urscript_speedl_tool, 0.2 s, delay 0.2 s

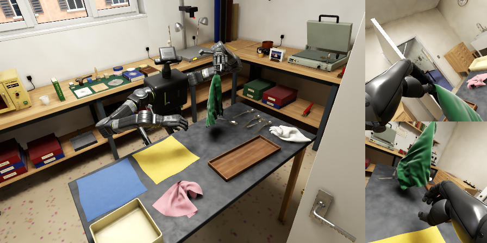R -59 678 995, 42 86 30, 89 -45 3, 25, tips 15 27 125, 21 67 126, 4 67 125, -12 68 122, -27 70 110. L 151 419 1109, -6 72 -70, 7 70 71, 0, tips 17 -39 125, 23 -52 126, 6 -47 126, -13 -47 122, -27 -49 109. Base. Camera 823, -4 54 84, 100 8 0

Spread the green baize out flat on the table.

speedl(in_tool([-0.016, 0.050, 0.009, 0.00, 0.20, 0.45]), a=5) # right
rq_move(186) # right
set_thumb([0.000, 0.000, 0.000]) # right
set_index([0.000, 0.000, 0.000]) # right
set_middle([0.000, 0.000, 0.000]) # right
set_ring([0.000, 0.000, 0.000]) # right
set_little([0.000, 0.000, 0.000]) # right
speedl(in_tool([-0.011, 0.009, -0.020, 0.00, 0.37, 0.35]), a=5) # left
rq_move(255) # left
set_thumb([0.000, 0.000, 0.000]) # left
set_index([0.000, 0.000, 0.000]) # left
set_middle([0.000, 0.000, 0.000]) # left
set_ring([0.000, 0.000, 0.000]) # left
set_little([0.000, 0.000, 0.000]) # left
set_base([0.000, 0.000, 0.00])
